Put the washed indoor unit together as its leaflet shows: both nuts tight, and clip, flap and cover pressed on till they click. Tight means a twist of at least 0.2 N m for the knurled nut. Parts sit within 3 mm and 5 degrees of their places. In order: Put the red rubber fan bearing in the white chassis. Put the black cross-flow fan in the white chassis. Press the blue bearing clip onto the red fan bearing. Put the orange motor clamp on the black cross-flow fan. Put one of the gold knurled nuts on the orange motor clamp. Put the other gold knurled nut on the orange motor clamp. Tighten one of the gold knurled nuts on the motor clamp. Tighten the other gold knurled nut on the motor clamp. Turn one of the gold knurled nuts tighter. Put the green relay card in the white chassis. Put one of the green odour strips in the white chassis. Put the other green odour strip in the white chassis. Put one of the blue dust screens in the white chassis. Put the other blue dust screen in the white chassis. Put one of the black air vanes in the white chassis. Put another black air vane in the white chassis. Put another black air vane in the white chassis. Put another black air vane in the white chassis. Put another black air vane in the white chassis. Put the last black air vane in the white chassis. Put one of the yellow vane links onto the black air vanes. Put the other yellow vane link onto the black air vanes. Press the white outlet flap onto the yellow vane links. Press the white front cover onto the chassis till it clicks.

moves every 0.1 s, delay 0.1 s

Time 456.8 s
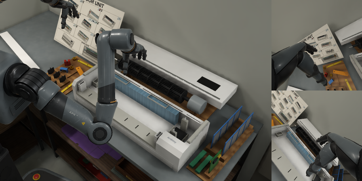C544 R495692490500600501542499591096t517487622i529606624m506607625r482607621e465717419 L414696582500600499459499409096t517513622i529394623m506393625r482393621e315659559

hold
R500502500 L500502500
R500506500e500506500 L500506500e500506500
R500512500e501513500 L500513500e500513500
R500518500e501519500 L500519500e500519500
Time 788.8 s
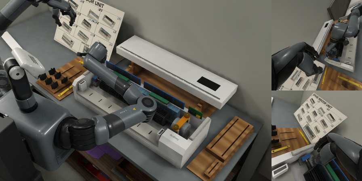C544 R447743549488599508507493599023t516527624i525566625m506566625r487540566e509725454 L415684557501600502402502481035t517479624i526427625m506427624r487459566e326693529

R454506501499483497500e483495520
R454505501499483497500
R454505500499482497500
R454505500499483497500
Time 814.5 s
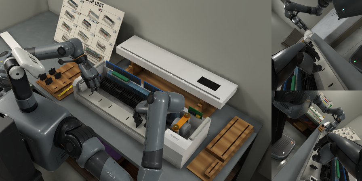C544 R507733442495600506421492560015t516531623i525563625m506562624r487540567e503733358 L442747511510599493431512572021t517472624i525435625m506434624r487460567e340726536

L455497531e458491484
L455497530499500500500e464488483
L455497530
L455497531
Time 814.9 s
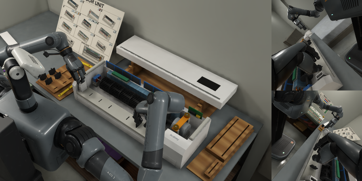C544 R507733442495600506421492560015t516531623i525563625m506562624r487540567e503733358 L423746525511599492431514571021t517472624i525435625m506434624r487460567e322722529

L455496531499500500500
L455497531
L455497531499500500500e481483484
L455497531
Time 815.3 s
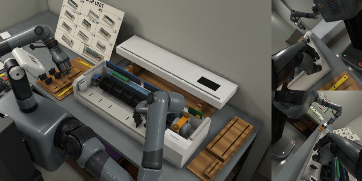C544 R507733442495600506421492560015t516531623i525563625m506562624r487540567e503733358 L403745538512599491431515571021t517472624i525435625m506434624r487460567e309716521

L455497531
L455497531499500500500
L457505529
L461518526
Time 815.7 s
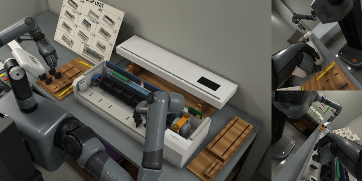C544 R507733442495600506421492560015t516531623i525563625m506562624r487540567e503733358 L384743552513599490431516571021t517472624i525435625m506434624r487460567e303710515

L472533520500500500500e497506497
L486546511e498513498
L496548504500500500500e499517501
L500541501
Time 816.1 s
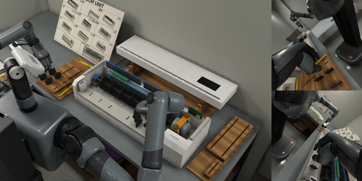C544 R507733442495600506421492560015t516531623i525563625m506562624r487540567e503733358 L374759558513599490431517571021t517472624i525435625m506434624r487460567e302713513

L500528500500500500500
L500513500
L500503500
L500500500
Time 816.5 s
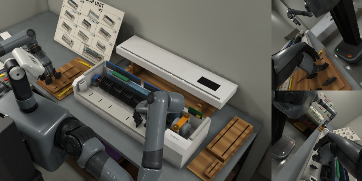C544 R507733442495600506421492560015t516531623i525563625m506562624r487540567e503733358 L374769558514598489431517571021t517472624i525435625m506434624r487460567e302719513

R500500500
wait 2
L500505499501499503500
L501510498503498505500
L501512499502498504500
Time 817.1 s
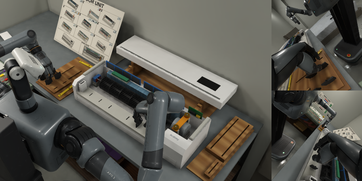C544 R507733442495600506421492560015t516531623i525563625m506562624r487540567e503733358 L374771558511599491430514570021t517472624i525435625m506434624r487460567e302719513

L500511500
L500510500
L500509500
L500507500
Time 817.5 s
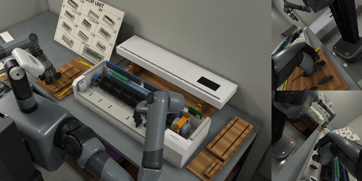C544 R507733442495600506421492560015t516531623i525563625m506562624r487540567e503733358 L374776558509599492429512569021t517472624i525435625m506434624r487460567e302720513

L500504500
hold
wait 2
Lt500494500i499505500m500504500
hold
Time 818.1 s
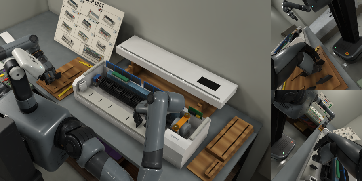C544 R507733442495600506421492560015t516531623i525563625m506562624r487540567e503733358 L374777558509599492429512569021t517472624i525435625m506434624r487460567e302721513

Li499506500m500505500
Lt500495500i499506500m500505500
Lt500495500i499506500m500505500
Lt500495500i499506500m500505500
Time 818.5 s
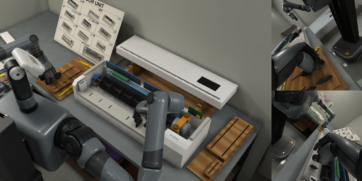C544 R507733442495600506421492560015t516531623i525563625m506562624r487540567e503733358 L374777558509599492429512569008t517466624i525441625m506440624r487460567e302721513

Lt500495500i499506500m500505500
Lt500500499i500502499m500505500
Lt500497499i500504499m500501500
L500501500t501487496i499509497m500503498r500500499
